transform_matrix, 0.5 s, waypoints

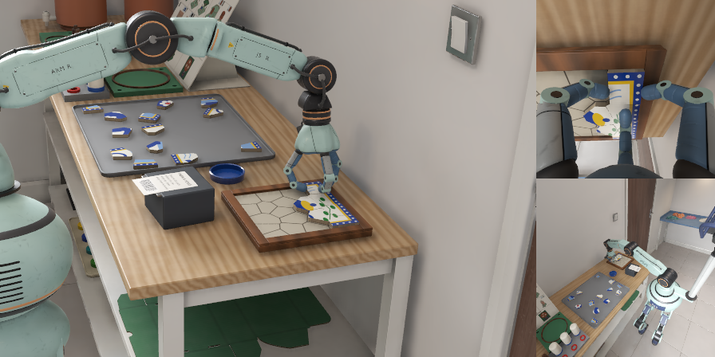R -179 -689 26, -20 -1 -98, -51 -85 11, 40, tips 0 -32 133, 27 16 133, -17 10 129. Base. Camera -1663 17 813, 84 -33 -42, -35 -94 4
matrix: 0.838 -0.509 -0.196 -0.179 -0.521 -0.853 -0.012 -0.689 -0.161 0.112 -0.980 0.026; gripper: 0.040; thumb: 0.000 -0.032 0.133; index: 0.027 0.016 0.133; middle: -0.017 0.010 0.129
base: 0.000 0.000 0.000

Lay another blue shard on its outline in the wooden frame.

matrix: 0.838 -0.509 -0.196 -0.179 -0.521 -0.853 -0.012 -0.689 -0.161 0.112 -0.980 0.030; gripper: 0.045; thumb: 0.000 -0.036 0.138; index: 0.030 0.018 0.136; middle: -0.020 0.012 0.130
